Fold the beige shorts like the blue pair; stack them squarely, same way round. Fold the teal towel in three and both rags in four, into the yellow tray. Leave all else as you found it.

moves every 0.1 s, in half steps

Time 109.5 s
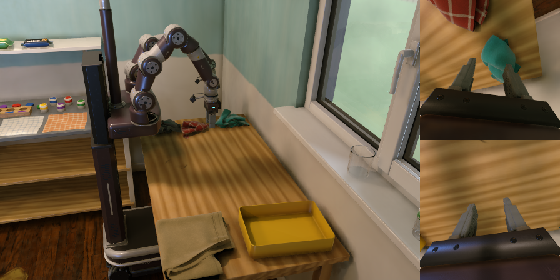C530 R506716663500600500477500597051e465603649 L513736777516597483545509589054e458634761

L499542532498528484500
L499544532498528484500
L500546531498528486497
L502544529498526486507
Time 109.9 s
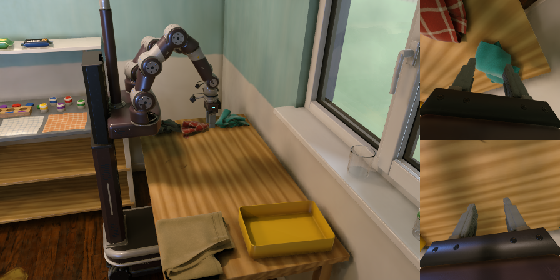C530 R506716663500600500477500597051e465603649 L513746784522595476564505577051e459644768

L501538525499522488500
L499528519501516489500
L499518511500510494500
L497510505
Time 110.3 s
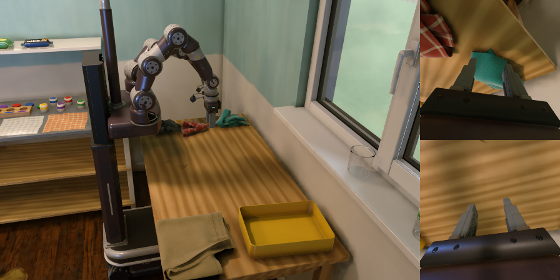C530 R506716663500600500477500597051e465603649 L513753788525593472573501568051e459652773

hold
L499498498501500498500
hold
hold
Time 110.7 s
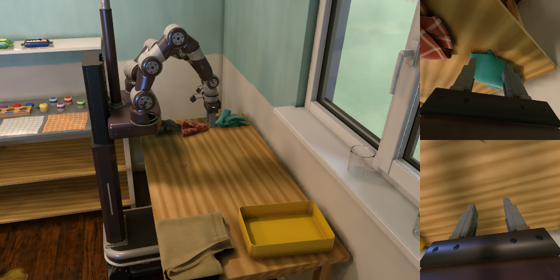C530 R506716663500600500477500597051e465603649 L513754789526593472574500567051e459653773

L498498499501496502500
L498498499499490504500
L497498497500484506500
L497498497500478506503
